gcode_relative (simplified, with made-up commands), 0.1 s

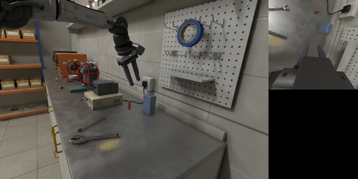R 548 104 241, 44 13 -89, 89 9 45, 31. Camera 198 -399 374, 55 79 -27, 83 -56 4

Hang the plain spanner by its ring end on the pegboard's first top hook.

G91 G1 X-12.9 Y12.7 Z-18.4 A-2.2 B3.8 C8.3 S31.1
